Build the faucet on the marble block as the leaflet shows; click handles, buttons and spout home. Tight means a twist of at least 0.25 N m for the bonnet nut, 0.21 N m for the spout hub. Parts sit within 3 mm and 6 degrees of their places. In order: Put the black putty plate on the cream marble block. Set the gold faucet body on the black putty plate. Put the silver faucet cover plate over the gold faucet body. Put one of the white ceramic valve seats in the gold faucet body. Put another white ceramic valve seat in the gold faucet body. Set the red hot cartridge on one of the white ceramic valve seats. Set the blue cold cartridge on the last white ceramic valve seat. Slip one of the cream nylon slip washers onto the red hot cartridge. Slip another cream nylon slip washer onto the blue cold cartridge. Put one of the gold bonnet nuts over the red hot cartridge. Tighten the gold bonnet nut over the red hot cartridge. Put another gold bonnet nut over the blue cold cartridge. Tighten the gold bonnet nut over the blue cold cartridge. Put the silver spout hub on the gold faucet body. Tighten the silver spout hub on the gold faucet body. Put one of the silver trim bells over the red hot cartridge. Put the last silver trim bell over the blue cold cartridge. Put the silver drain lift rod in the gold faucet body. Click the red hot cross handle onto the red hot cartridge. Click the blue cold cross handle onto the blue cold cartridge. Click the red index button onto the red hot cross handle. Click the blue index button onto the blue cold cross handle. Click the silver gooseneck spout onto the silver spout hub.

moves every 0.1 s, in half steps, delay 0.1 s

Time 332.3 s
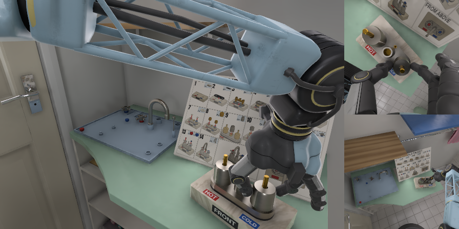C524 R547580336504596527600497493046t500464676i530595676m500534678r470595677e433493294

Rt500494500i500517491m500506500r500517490
Ri500516490m500503500r500516490
Ri500514490r500515489
Ri500512490r500513490
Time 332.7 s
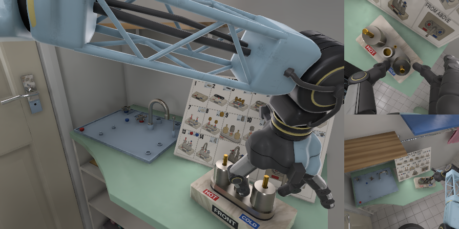C524 R547580336504596527600497493058t500458676i530615665m500540678r470615665e433493294

R499490502i500509492
R499474502501498498500i500505495r500505496
R491462508499496496500
R478460520496494492500i500502499
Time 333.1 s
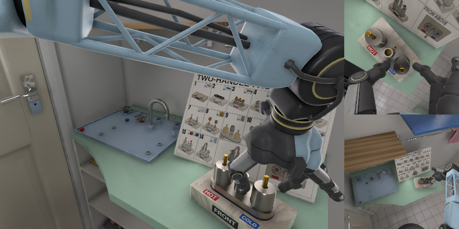C524 R547576337505596527600496495058t500458676i530624657m500540678r470624657e432492293

R463464540494488487500i500501500
R448468554489482482500
R434472565487480477500
R425478572485478476500
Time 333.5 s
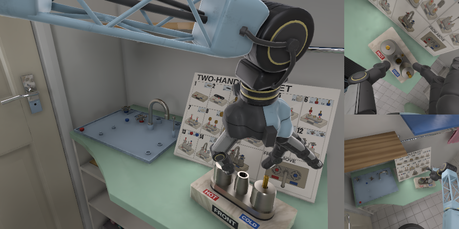C524 R536569348515596522598483507058t500458676i530625657m500540678r470624657e419489290

R423484573485478476500t500503500m500497500
R422490575483478475500t500507500m500493500
R420494575482478477500t500510500m500490500
R420498577482478479500t500512500m500489500
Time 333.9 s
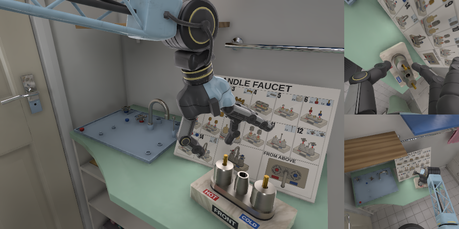C524 R519566363530594514591468526047t500463676i530625657m500534678r470624657e407486286

R422498575480478478500t500511500m500489500
R422500575479478480500t500503499m500495499r500499501
R423502578478480482500t500501500m500500501r500501500
R425506578477480482500t500502500m500499500
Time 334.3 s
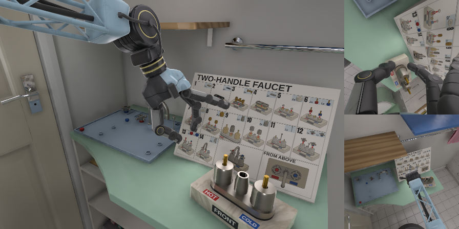C524 R505566377541591506581460543030t500471675i530625657m500525677r470624657e404486286

R430508582475478481500t500502500m500497499r500499500
R439508583474478483500t500507498i500497503m500488496r500496503
R449512584473480487500t500501500i500500499m500498500r500501499
R461514584472482489500t500502500i500500499m500498500
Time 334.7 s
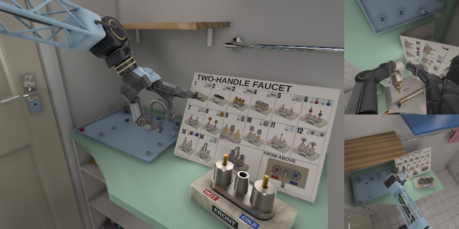C524 R491567395553585497567460563021t500475675i530623658m500519676r470619662e403487294

R478516579473484491500t500506499i500497502m500493498r500502498
R494516574477486494500t500498501i500502499m500502501r500504496
R509516573476488496500t500499501m500505502r500505496
R525516578475488500500r500503497
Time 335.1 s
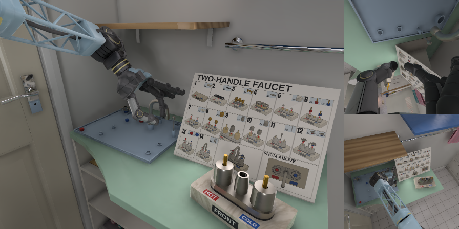C524 R488571414559580486556472578021t500476675i530625657m500520677r470620661e408494317

R532516576476490503500m500503501r500505496
R535510566479492506500
R532506555484492505500
R528506541488494504500
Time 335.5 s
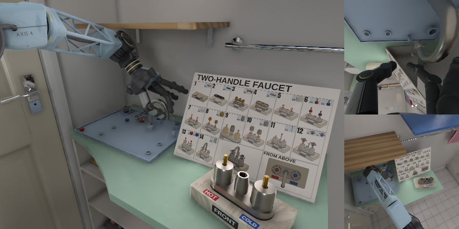C524 R494573427557579478552487584024t500475676i530625657m500523678r470624657e414503333

R523508531491496503500
R519510525493496502500
R513510519495498503500
R506504508
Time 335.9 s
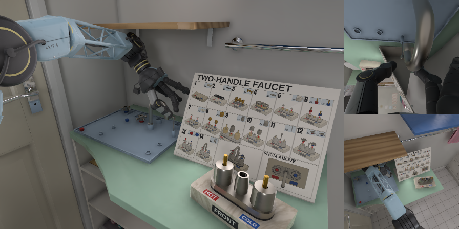C524 R498575434555579473550495587024t500475676i530625657m500523678r470625657e420512345

hold
hold
hold
hold
R498512499499498497500
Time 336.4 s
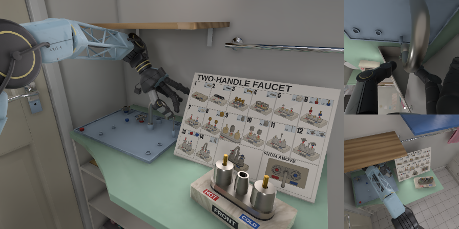C524 R499575434555579473550495587024t500475676i530625657m500523678r470625657e420512346

R498524499499498496500
R498526499
R498520499
R500514500
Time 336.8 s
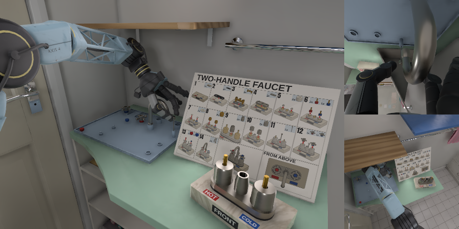C524 R498579434557578473549494587024t500475676i530625657m500523678r470625657e419512346

R500510500
hold
hold
Rt500502500m500499500
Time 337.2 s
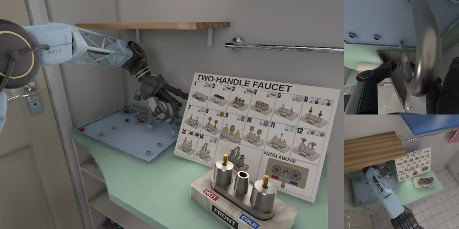C524 R498581434557578473549494587024t500475676i530625657m500523678r470625657e419512346

Rt500505500m500495500
hold
Rt500505500m500495500
Rt500505500m500495500
Rt500505500m500495500
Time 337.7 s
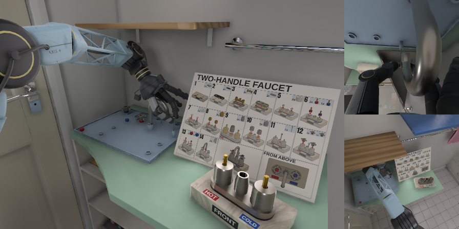C524 R498581434557578473549494587013t500481676i530625657m500517678r470625657e419512346

Rt500505500m500495500
Rt500504498m500493497r500499500
Rt500514493i500497503m500476488r500495504
Rt500524487i500493506m500462477r500493506
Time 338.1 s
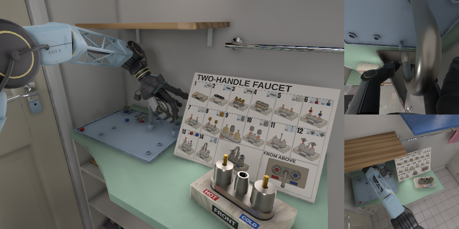C524 R498581434557578473549494587007t500483675i530624658m500514678r470623658e419512346

Rt500528485i500491508m500459474r500492506
Ri500492506r500492506
Ri500492506m500460475r500492506
Ri500494505r500492505
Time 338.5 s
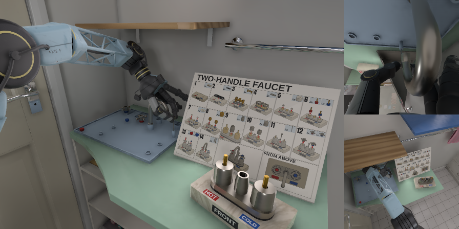C524 R498581434557578473549494587005t500485675i530611668m500513677r470613666e419512346

Rr500492505
R501496498i500499500r500492505
R501480498i500498501r500492505
R500464500i500495503r500492504
